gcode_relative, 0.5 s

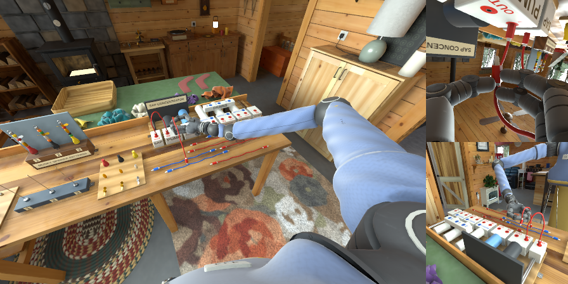R 896 8 175, 60 79 -9, -80 59 -12, 2, tips 0 -14 159, 15 13 161, -15 9 159. Base. Head -16 46. Camera 118 -13 762, 67 -20 -71, -28 -96 0

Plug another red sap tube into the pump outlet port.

G91 G1 X25.7 Y-0.7 Z-26.0 A-3.1 B8.5 C0.3 S0.0
M100 (base) -0.1 0.0 -0.1
